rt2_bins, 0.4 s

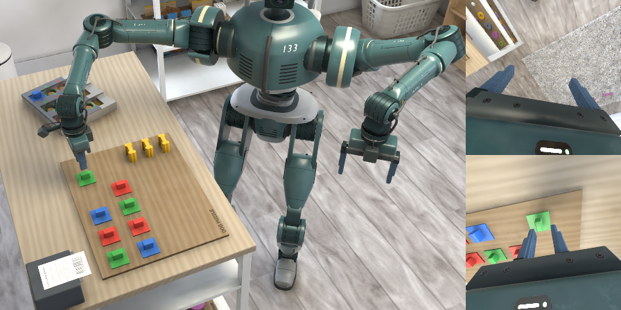R 452 -479 924, -1 -1 -100, -74 -67 1, 30. L 441 327 1086, 0 0 -100, 0 100 0, 110. Base. Camera 1539 248 2092, -72 -18 -67, -26 97 2

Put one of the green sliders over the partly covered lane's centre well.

0 132 133 126 129 128 125 185 128 128 128 128 128 128 0 128 128 128
